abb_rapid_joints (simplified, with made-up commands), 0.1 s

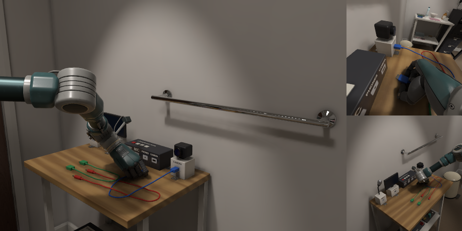R joints 89 50 -123 90 -131 83 -8, 579 -393 -3, 45 -15 -88, -31 -95 0, 13, tips 18 27 107, 18 67 108, 7 43 74, -9 40 66, -21 39 60. Torso joints 613. Base. Camera -181 -1005 441, 83 52 -22, 53 -85 1
MoveAbsJ [89.0,50.1,-122.5,89.8,-131.0,82.8,-7.6], v10, fine, tool0;
g_MoveTo 13.4;
Set_thumb [17.8,26.9,106.5];
Set_index [17.6,67.2,107.5];
Set_middle [6.6,43.3,74.2];
Set_ring [-9.5,39.9,66.0];
Set_little [-20.9,39.0,59.6];
Set_torso [613.3];
Set_base [0.0,0.0,0.0];

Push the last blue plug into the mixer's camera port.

MoveAbsJ [89.0,50.0,-122.5,89.7,-131.0,82.8,-7.5], v10, fine, tool0;
g_MoveTo 6.5;
Set_thumb [17.0,31.6,106.6];
Set_index [17.6,62.2,107.5];
Set_middle [6.6,43.9,73.4];
Set_little [-20.8,39.1,59.9];
